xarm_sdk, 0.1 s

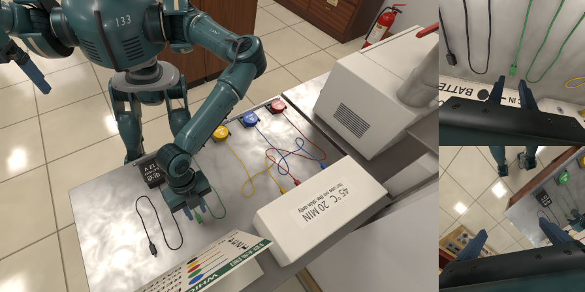R 402 -109 367, 0 0 -100, 0 100 0, 110. L 588 240 60, 26 14 -96, -47 88 0, 30. Base. Camera 785 301 680, -56 2 -83, 6 100 -1
right.set_servo_cartesian([402.5, -108.6, 367.0, 180.0, 0.0, 179.9])
right.set_gripper_position(850)
left.set_servo_cartesian([587.5, 240.2, 60.2, 179.8, 17.1, -151.9])
left.set_gripper_position(231)
base.move(0.0, 0.0, 0.0)

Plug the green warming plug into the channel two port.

left.set_servo_cartesian([587.5, 240.2, 54.2, 179.8, 17.1, -151.9])
